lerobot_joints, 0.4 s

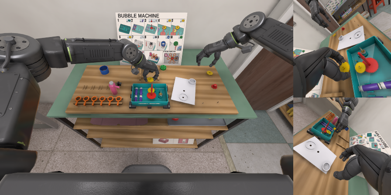R joints 96 52 -96 68 127 -71 -64, 587 -287 160, 0 0 -100, 27 96 0, 41, tips 13 12 104, 20 66 105, 5 66 105, -8 34 56, -18 33 50. L joints 97 23 -109 86 108 -38 -17, 549 -21 95, 1 1 -100, -32 95 0, 28, tips 13 -17 105, 20 -57 105, 6 -58 105, -9 -34 48, -18 -34 43. Torso joints 683. Base. Head 0 54. Camera 127 -1 522, 58 0 -82, 0 -100 0
{"right_j1.pos": 95.5, "right_j2.pos": 52.1, "right_j3.pos": -96.4, "right_j4.pos": 68.3, "right_j5.pos": 126.6, "right_j6.pos": -70.8, "right_j7.pos": -64.0, "right_grip.pos": 51, "right_thumb_x.pos": 12.8, "right_thumb_y.pos": 12.2, "right_thumb_z.pos": 104.4, "right_index_x.pos": 20.2, "right_index_y.pos": 66.4, "right_index_z.pos": 105.4, "right_middle_x.pos": 5.5, "right_middle_y.pos": 65.9, "right_middle_z.pos": 105.1, "right_ring_x.pos": -8.5, "right_ring_y.pos": 33.6, "right_ring_z.pos": 55.6, "right_little_x.pos": -18.1, "right_little_y.pos": 32.7, "right_little_z.pos": 50.3, "left_j1.pos": 96.9, "left_j2.pos": 23.3, "left_j3.pos": -109.0, "left_j4.pos": 85.9, "left_j5.pos": 107.6, "left_j6.pos": -38.2, "left_j7.pos": -17.0, "left_grip.pos": 35, "left_thumb_x.pos": 12.7, "left_thumb_y.pos": -17.1, "left_thumb_z.pos": 104.7, "left_index_x.pos": 19.8, "left_index_y.pos": -57.5, "left_index_z.pos": 105.1, "left_middle_x.pos": 5.5, "left_middle_y.pos": -58.4, "left_middle_z.pos": 105.3, "left_ring_x.pos": -8.6, "left_ring_y.pos": -34.4, "left_ring_z.pos": 48.0, "left_little_x.pos": -18.1, "left_little_y.pos": -34.4, "left_little_z.pos": 43.3, "t1.pos": 682.6, "forward.pos": 0.0, "left.pos": 0.0, "turn_left.pos": 0.0, "pan.pos": 0.1, "tilt.pos": 54.5}

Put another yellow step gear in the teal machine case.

{"right_j1.pos": 95.6, "right_j2.pos": 52.1, "right_j3.pos": -96.4, "right_j4.pos": 68.3, "right_j5.pos": 126.5, "right_j6.pos": -70.9, "right_j7.pos": -64.0, "right_grip.pos": 51, "right_thumb_x.pos": 12.9, "right_thumb_y.pos": 11.7, "right_thumb_z.pos": 104.4, "right_index_x.pos": 20.2, "right_index_y.pos": 66.5, "right_index_z.pos": 105.4, "right_middle_x.pos": 5.5, "right_middle_y.pos": 65.9, "right_middle_z.pos": 105.1, "right_ring_x.pos": -8.5, "right_ring_y.pos": 33.7, "right_ring_z.pos": 55.0, "right_little_x.pos": -17.9, "right_little_y.pos": 32.6, "right_little_z.pos": 50.4, "left_j1.pos": 93.8, "left_j2.pos": 20.2, "left_j3.pos": -108.5, "left_j4.pos": 86.7, "left_j5.pos": 107.0, "left_j6.pos": -37.2, "left_j7.pos": -19.3, "left_grip.pos": 17, "left_thumb_x.pos": 13.5, "left_thumb_y.pos": -30.2, "left_thumb_z.pos": 101.8, "left_index_x.pos": 19.0, "left_index_y.pos": -51.4, "left_index_z.pos": 103.6, "left_middle_x.pos": 5.3, "left_middle_y.pos": -51.8, "left_middle_z.pos": 103.3, "left_ring_x.pos": -8.8, "left_ring_y.pos": -34.5, "left_ring_z.pos": 48.0, "left_little_x.pos": -18.1, "left_little_y.pos": -35.3, "left_little_z.pos": 42.4, "t1.pos": 682.4, "forward.pos": 0.2, "left.pos": 0.1, "turn_left.pos": 0.0, "pan.pos": 0.1, "tilt.pos": 54.5}
